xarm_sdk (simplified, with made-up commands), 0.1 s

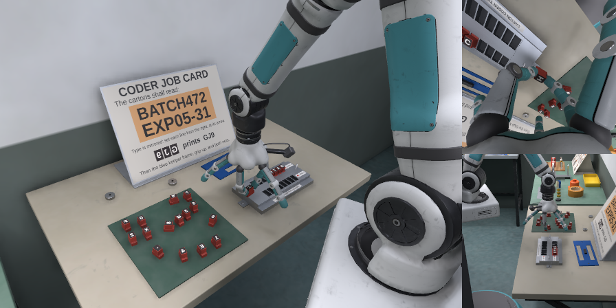R 386 -201 75, -7 -6 -100, 62 78 -9, 84, tips 0 -17 147, 112 -36 129, 9 13 148, -69 95 129, -112 -36 129. Camera 174 427 604, 33 -77 -55, -90 -43 6
arm.set_servo_cartesian([386.4, -200.8, 74.6, -175.0, -0.8, 141.5])
arm.set_gripper_position(453)
arm.move_thumb(0.0, -16.8, 146.7)
arm.move_index(111.7, -36.2, 129.4)
arm.move_middle(9.4, 13.2, 148.1)
arm.move_ring(-68.7, 95.2, 129.5)
arm.move_little(-111.7, -36.2, 129.4)

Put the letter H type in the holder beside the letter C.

arm.set_servo_cartesian([384.8, -230.6, 74.5, -173.4, 1.8, 119.5])
arm.set_gripper_position(441)
arm.move_thumb(0.0, -16.1, 146.9)
arm.move_index(111.9, -36.3, 129.2)
arm.move_middle(8.2, 10.7, 146.8)
arm.move_ring(-68.8, 95.4, 129.3)
arm.move_little(-112.0, -36.3, 129.2)
